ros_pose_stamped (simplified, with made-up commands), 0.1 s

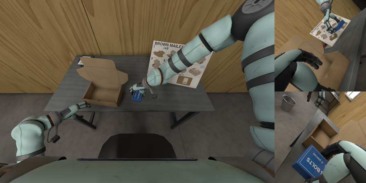R 394 0 942, -1 -1 -100, 25 97 -1, 50, tips 13 7 105, 18 69 105, 4 69 105. L 290 292 936, 32 -27 -91, -70 58 -42, 59, tips 13 -3 104, 18 -75 105, 4 -75 105. Base. Head 0 53. Camera 98 1 1425, 55 0 -83, 0 -100 0
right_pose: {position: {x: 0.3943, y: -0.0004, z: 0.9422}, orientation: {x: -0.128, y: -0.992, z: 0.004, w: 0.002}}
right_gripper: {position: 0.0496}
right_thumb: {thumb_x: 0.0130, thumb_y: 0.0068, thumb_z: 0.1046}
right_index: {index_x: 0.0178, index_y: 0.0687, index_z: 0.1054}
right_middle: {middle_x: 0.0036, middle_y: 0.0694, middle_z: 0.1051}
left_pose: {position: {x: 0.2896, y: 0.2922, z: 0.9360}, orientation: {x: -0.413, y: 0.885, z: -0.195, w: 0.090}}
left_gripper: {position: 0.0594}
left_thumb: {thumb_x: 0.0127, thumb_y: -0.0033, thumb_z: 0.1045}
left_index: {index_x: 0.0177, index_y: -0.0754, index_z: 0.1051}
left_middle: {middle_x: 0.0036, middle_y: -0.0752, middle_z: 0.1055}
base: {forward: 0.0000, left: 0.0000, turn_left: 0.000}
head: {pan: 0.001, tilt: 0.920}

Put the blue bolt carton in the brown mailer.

right_pose: {position: {x: 0.4098, y: 0.0503, z: 0.9346}, orientation: {x: -0.120, y: -0.993, z: 0.000, w: -0.001}}
right_gripper: {position: 0.0347}
right_thumb: {thumb_x: 0.0139, thumb_y: 0.0297, thumb_z: 0.1014}
right_index: {index_x: 0.0177, index_y: 0.0542, index_z: 0.1033}
right_middle: {middle_x: 0.0036, middle_y: 0.0619, middle_z: 0.1033}
left_pose: {position: {x: 0.2894, y: 0.2926, z: 0.9359}, orientation: {x: -0.413, y: 0.885, z: -0.195, w: 0.090}}
left_gripper: {position: 0.0593}
left_thumb: {thumb_x: 0.0128, thumb_y: -0.0030, thumb_z: 0.1045}
left_index: {index_x: 0.0176, index_y: -0.0756, index_z: 0.1051}
left_middle: {middle_x: 0.0037, middle_y: -0.0747, middle_z: 0.1051}
base: {forward: 0.0000, left: -0.0001, turn_left: 0.000}
